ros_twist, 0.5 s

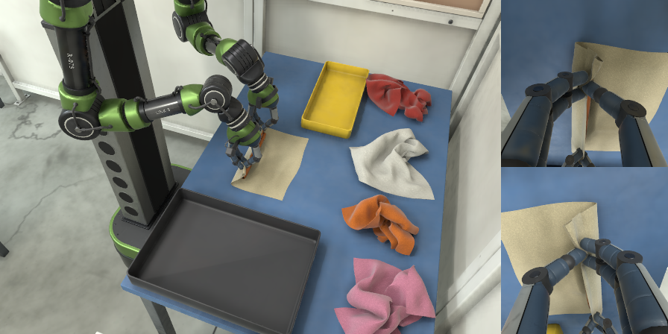R 382 -124 51, 0 0 -100, -100 0 0, 0, tips 0 -7 145, 12 3 147, -12 3 147. L 375 39 48, -1 0 -100, 100 0 -1, 0, tips 0 6 145, 12 -4 146, -12 -5 147. Base. Camera 672 -813 892, -24 61 -75, 93 37 0

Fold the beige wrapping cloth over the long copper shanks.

right_twist: {linear: {x: 0.013, y: 0.002, z: 0.000}, angular: {x: 0.00, y: 0.00, z: 0.00}}
right_gripper: {position: 0.025}
right_thumb: {thumb_x: 0.000, thumb_y: -0.078, thumb_z: 0.027}
right_index: {index_x: 0.000, index_y: 0.071, index_z: 0.018}
right_middle: {middle_x: 0.000, middle_y: 0.073, middle_z: 0.018}
left_twist: {linear: {x: 0.015, y: -0.002, z: 0.002}, angular: {x: 0.00, y: 0.00, z: 0.00}}
left_gripper: {position: 0.025}
left_thumb: {thumb_x: 0.000, thumb_y: 0.078, thumb_z: 0.026}
left_index: {index_x: 0.000, index_y: -0.069, index_z: 0.017}
left_middle: {middle_x: 0.000, middle_y: -0.071, middle_z: 0.017}
cmd_vel: {linear: {x: 0.000, y: 0.000}, angular: {z: 0.000}}
